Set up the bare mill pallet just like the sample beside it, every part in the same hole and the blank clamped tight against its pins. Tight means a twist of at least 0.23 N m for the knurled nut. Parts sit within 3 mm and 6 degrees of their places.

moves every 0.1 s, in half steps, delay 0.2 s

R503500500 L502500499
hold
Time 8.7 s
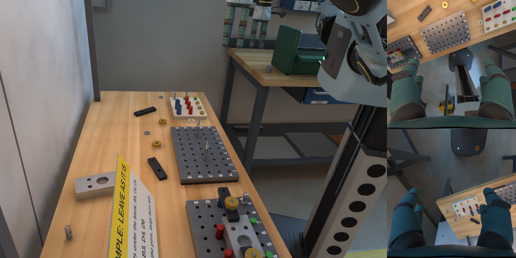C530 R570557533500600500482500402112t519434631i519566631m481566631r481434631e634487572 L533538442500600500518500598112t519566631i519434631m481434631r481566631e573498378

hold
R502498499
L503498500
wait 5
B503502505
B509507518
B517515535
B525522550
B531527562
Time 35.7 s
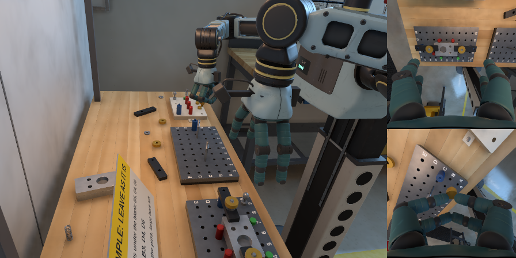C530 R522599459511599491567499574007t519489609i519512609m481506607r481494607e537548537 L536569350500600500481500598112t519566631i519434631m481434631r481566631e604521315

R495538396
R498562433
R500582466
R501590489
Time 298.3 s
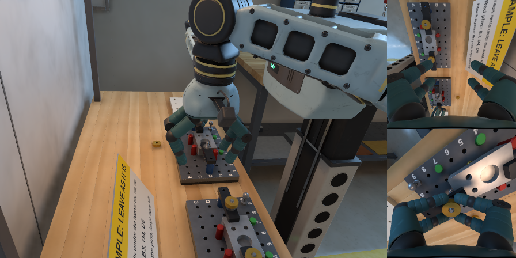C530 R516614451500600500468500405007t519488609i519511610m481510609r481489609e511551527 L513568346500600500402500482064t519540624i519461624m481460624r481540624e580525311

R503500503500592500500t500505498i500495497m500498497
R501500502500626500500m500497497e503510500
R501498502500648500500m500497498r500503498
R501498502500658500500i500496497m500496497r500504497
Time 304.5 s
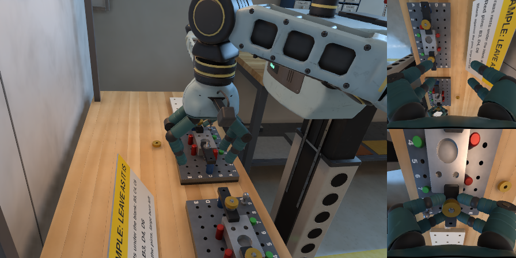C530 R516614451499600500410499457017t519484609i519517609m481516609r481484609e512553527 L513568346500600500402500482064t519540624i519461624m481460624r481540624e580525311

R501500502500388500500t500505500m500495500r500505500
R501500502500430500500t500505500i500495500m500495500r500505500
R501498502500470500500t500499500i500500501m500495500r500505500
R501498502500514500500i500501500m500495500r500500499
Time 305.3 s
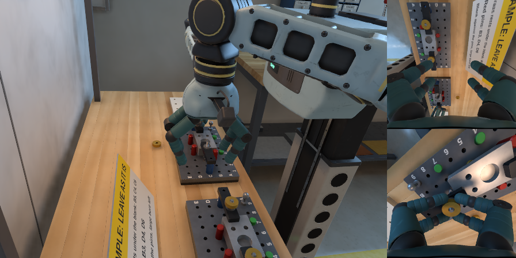C530 R516614451500600500456500410009t519487609i519513609m481508610r481489609e511550527 L513569346500600500402500482064t519540624i519461624m481460624r481540624e580525311

R504500502500658500500t500508494i500489492m500489491r500512491
R503498500498662501500t500507495m500491492
R500498500498662501500i500490493m500491493r500509493
R501498502498664501500
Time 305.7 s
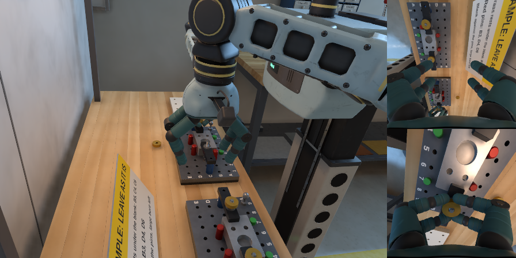C530 R516614451500600500410500456003t519490608i519509608m481506608r481494608e511553527 L513568346500600500402500482064t519540624i519461624m481460624r481540624e580525311

R500498500500664500500
R501496502500664500500
R501498502500662500500
R501498502500662500500
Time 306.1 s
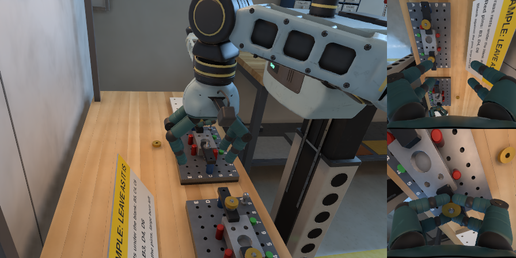C530 R516614451500600500414500551001t519491607i519508607m481506608r481494608e513557527 L513568346500600500402500482064t519540624i519461624m481460624r481540624e580525311

R500498500500664500500
R500498500500664500500
R500498500501664502500e506520498
R500496500501664502500
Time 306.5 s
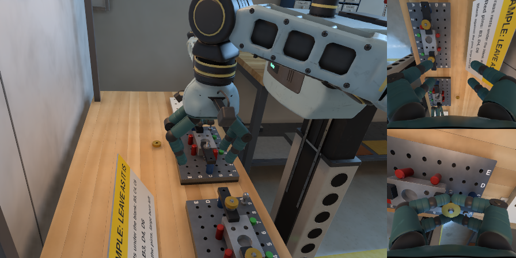C530 R516614451500600500473500596000t519491607i519507607m481506608r481494608e514560528 L513568346500600500402500482064t519540624i519461624m481460624r481540624e580525311

R500498500500662500500
R500498500500662500500
R500498503500662500500
R500498503500664500500
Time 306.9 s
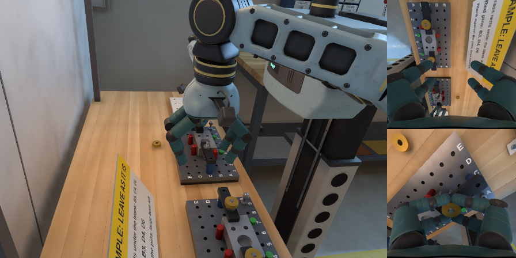C530 R516614451500600500557500582000t519491607i519507608m481506608r481494608e516564527 L513568346500600500402500482064t519540624i519461624m481460624r481540624e580525311

R500498503500664500500
R500498503500664500500
R500498503500660500500
R500498503500640500500
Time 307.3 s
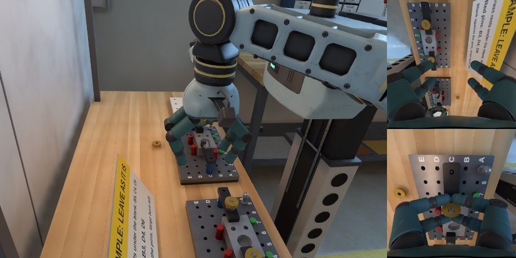C530 R516614451500600500600500510000t519491607i519507607m481506608r481494608e518568527 L513569346500600500402500482064t519540624i519461624m481460624r481540624e580525311

R500496503500612500500
R500496503500574500500
hold
hold
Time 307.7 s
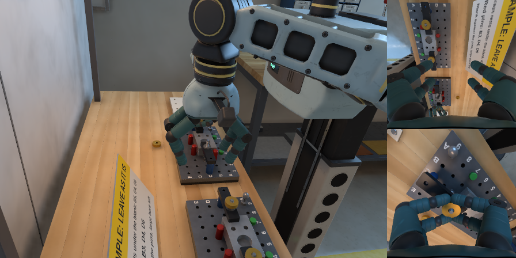C530 R516614451500600500578500437000t519491607i519506607m481507608r481495607e520573526 L513569346500600500402500482064t519540624i519461624m481460624r481540624e580525311

hold
hold
hold
R500498503
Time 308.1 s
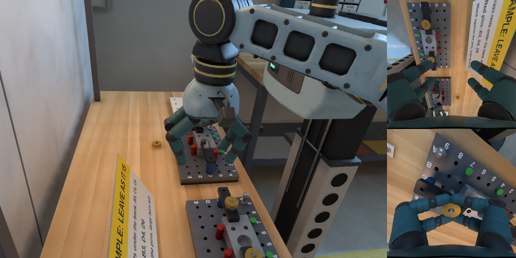C530 R516614451500600500566500425000t519491607i519506607m481507608r481496608e521574526 L513568346500600500402500482064t519540624i519461624m481460624r481540624e580525311

Rt500506497r500508494
R500500503t500503498i500497497m500494495r500503496
Rt500496501i500505500m500503499r500494500
Rt500492502i500510502m500509501r500488502
Rt500492502i500511502m500510501r500487502
Rt500493502i500510502m500509502r500488502
R503502503t500497500i500507501m500504501r500494501
Rt500499500i500502500m500501500r500499500
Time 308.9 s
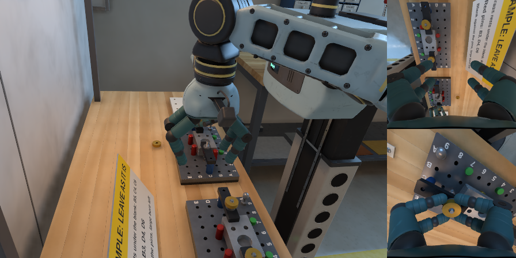C530 R516614451500600500566500425015t519484609i519515609m481515609r481485609e521574526 L513569346500600500402500482064t519540624i519461624m481460624r481540624e580525311

R504500502t500501500i500499500
Rt500501500
hold
R501494502i500499500
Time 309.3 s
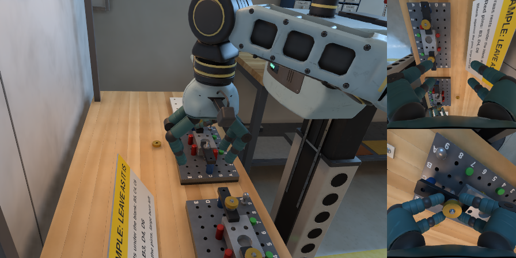C530 R516615451500600500566500425019t519483609i519518609m481518609r481482609e521574526 L513568346500600500402500482064t519540624i519461624m481460624r481540624e580525311

R501482502
R497466500500492500500e482478497
R493448498500480500500e469460495
R479444494500456500500t500498500i500502500m500502500r500498500e456436495
R462456490500426500500e458432494
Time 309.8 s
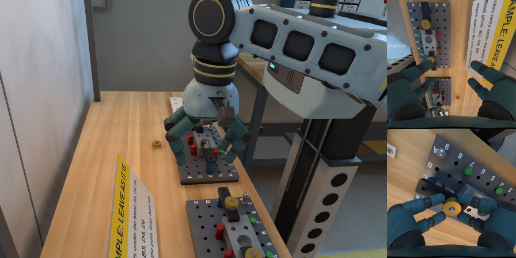C530 R516612451500600500567500426018t519483609i519517609m481518609r481483609e519571525 L513568346500600500402500482064t519540624i519461624m481460624r481540624e580525311

R446472486500396500500i500502500e464442489
R433486484500372500500e471456485
R426494482500358500500
R422500480500350500500
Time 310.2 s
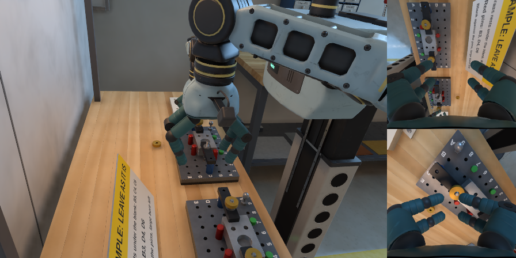C530 R511606449500600500587500450022t519481609i519519609m481519609r481481609e514564525 L513568346500600500402500482064t519540624i519461624m481460624r481540624e580525311

R422510480498348501500
R421528478498346501500
R422550480498348501500
R425574480498352501500
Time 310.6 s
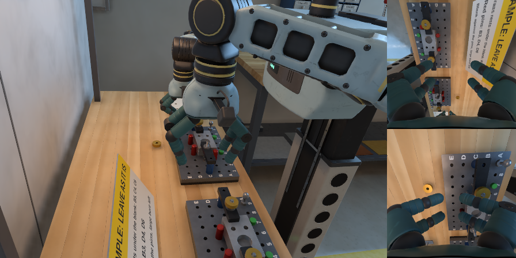C530 R497606446501600500594499535022t519481609i519519609m481519609r481481609e510558520 L513569346500600500402500482064t519540624i519461624m481460624r481540624e580525311

R433588484498368501500
R447594487498392504500
R464586492498424504500
R480568496498456504500
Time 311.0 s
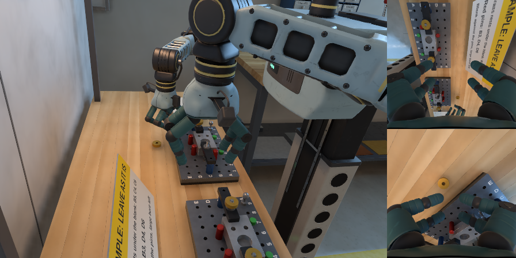C530 R486617442502600501543499590022t519481609i519519609m481519609r481481609e508560515 L513569346500600500402500482064t519540624i519461624m481460624r481540624e580525311

R493544501
R498524501
R501510502498498501500
hold
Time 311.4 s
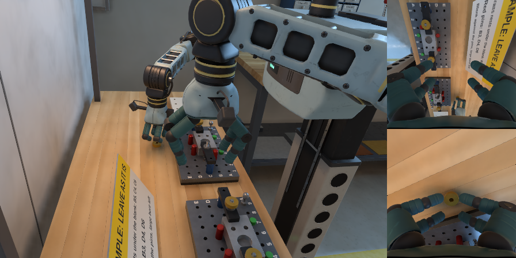C530 R482627442500600500518499598022t519481609i519519609m481519609r481481609e508562513 L513569346500600500402500482064t519540624i519461624m481460624r481540624e580525311

hold
hold
hold
hold
hold
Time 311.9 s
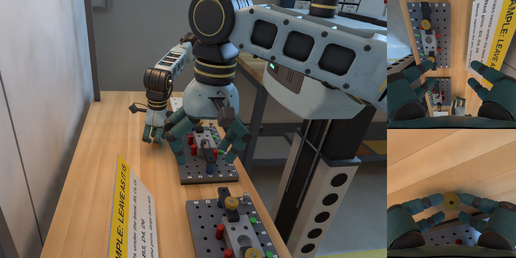C530 R482628441500600500518500598022t519481609i519519609m481519609r481481609e508562513 L513569346500600500402500482064t519540624i519461624m481460624r481540624e580525311

R503504503
R504510502
R504520502
R504526502
R504526502
R501520502
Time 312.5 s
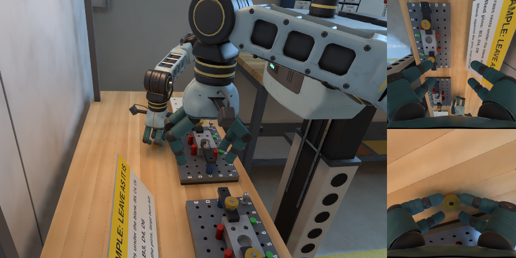C530 R482630442500600500518500598022t519481609i519519609m481519609r481481609e509563513 L513569346500600500402500482064t519540624i519461624m481460624r481540624e580525311

R501512502
R501506502
hold
Rt500505500i500495500m500495500r500505500
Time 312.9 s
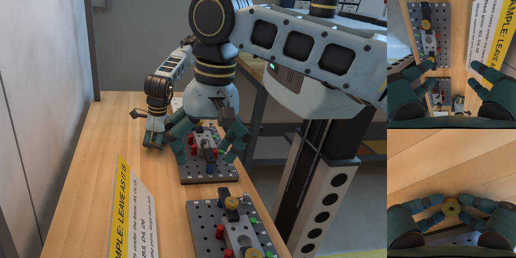C530 R482633442500600500518500598022t519481609i519519609m481519609r481481609e509564512 L513569346500600500402500482064t519540624i519461624m481460624r481540624e580525311

hold
Rt500505500i500495500m500495500r500505500
Rt500505500i500495500m500495500r500505500
Rt500505500i500495500m500495500r500505500
